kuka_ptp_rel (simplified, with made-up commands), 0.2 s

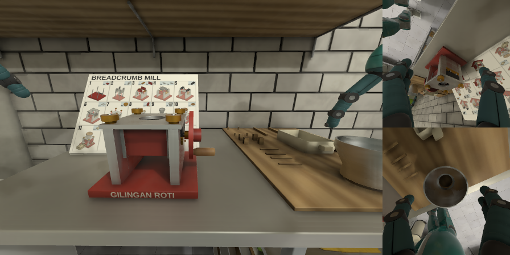R joints 58 121 -52 123 -67 78 -25, 290 -450 135, -1 0 -100, -69 -72 1, 126, tips 0 -73 145, 12 72 147, -12 72 147. L joints 99 77 -71 112 -65 70 71, 438 149 196, 11 -41 -91, 97 26 0, 126, tips 0 75 146, 12 -74 146, -12 -74 147. Torso joints 480. Base. Head -20 14. Camera 196 -32 185, 91 -33 -24, -34 -94 0

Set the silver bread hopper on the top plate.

R: PTP_REL {A1 -1.79, A2 -1.01, A3 -1.59, A4 0.82, A5 -2.26, A6 -3.11, A7 0.83}
L: PTP_REL {A1 0.00, A2 -0.04, A3 -0.01, A4 -0.05, A5 -0.01, A6 0.01, A7 -0.01}
